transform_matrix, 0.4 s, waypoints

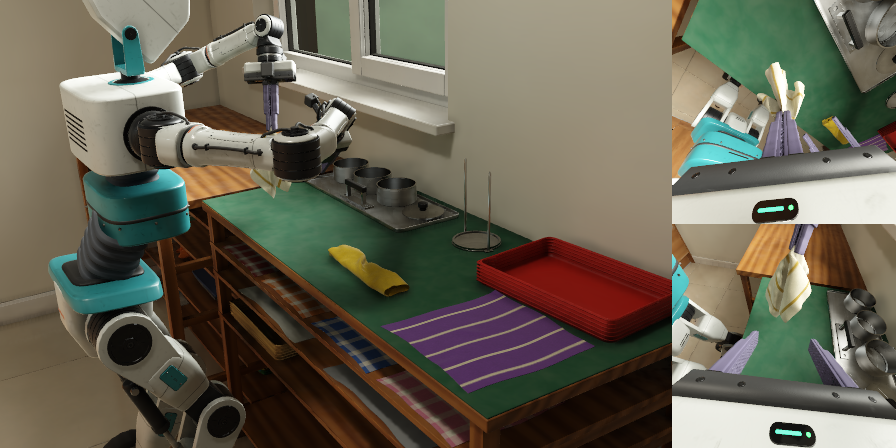R 429 -105 165, 2 75 -66, 100 -3 0, 94. L 437 69 243, -21 -31 -93, 80 -60 2, 2. Base. Camera -401 -1705 702, 46 81 -35, 86 -51 -5
right matrix: 0.019 1.000 0.020 0.429 0.660 -0.027 0.751 -0.105 0.751 -0.001 -0.660 0.165; gripper: 0.094
left matrix: 0.567 0.797 -0.207 0.437 0.736 -0.604 -0.308 0.069 -0.370 0.022 -0.929 0.243; gripper: 0.002
base: 0.000 0.000 0.000

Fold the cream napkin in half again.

right matrix: 0.017 1.000 0.022 0.429 0.636 -0.028 0.771 -0.103 0.772 0.001 -0.636 0.169; gripper: 0.086
left matrix: 0.730 0.650 -0.212 0.436 0.621 -0.760 -0.190 0.067 -0.285 0.007 -0.959 0.247; gripper: 0.005
